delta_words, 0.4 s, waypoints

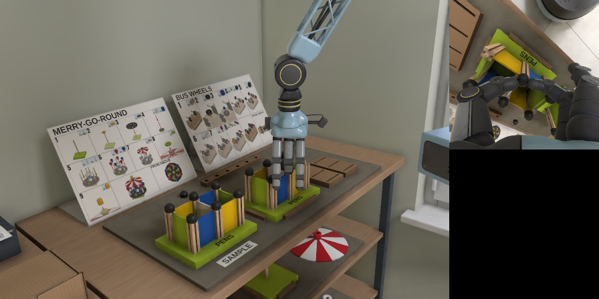R 156 500 1130, 0 100 1, -16 1 -99, 17, tips 0 -23 158, 30 94 176, 0 17 160, -30 95 176. Camera 627, -2 36 93, 100 5 0

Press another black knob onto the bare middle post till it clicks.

R right 1 down 5 tipaway 0 close 15t500518490i500500500m500472483r500500500
